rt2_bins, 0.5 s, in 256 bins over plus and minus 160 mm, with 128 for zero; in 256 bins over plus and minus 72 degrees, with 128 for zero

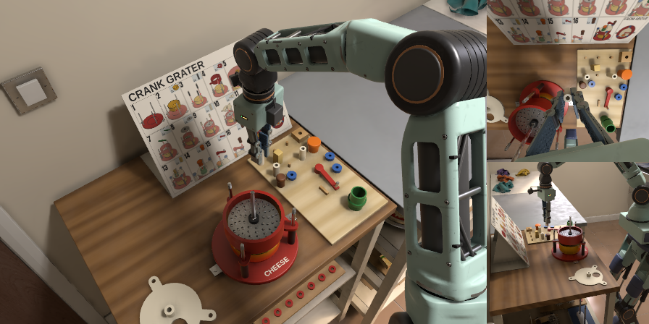R 548 -105 172, 1 -1 -100, 25 -97 1, 16. Base. Camera 48 268 889, 54 -35 -77, -59 -81 -5

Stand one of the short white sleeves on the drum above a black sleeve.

0 116 195 155 128 128 106 232 128 128 128
